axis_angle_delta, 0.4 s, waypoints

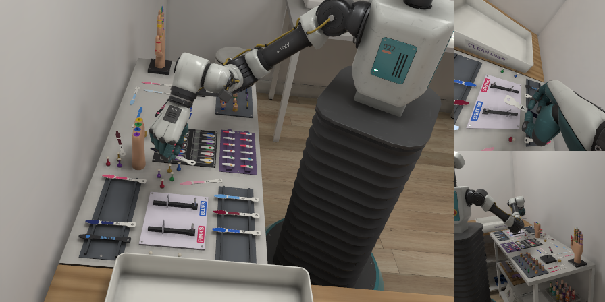R 492 -382 153, -1 -1 -100, 99 11 -1, 0, tips 17 36 106, 19 56 108, 7 44 67, -10 41 60, -21 40 54. Base. Camera 1179 78 854, -71 -33 -63, -49 86 11

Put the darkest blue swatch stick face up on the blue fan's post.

position: 0.0 0.0 -9.1; rotation: 0.86 0.14 -0.49 0.1; thumb: 0.0 0.3 -0.1; index: 0.0 -0.3 -0.2; middle: 0.0 0.0 0.0; ring: 0.0 0.0 0.0; little: 0.1 0.0 0.0
base: 0.0 0.0 0.0
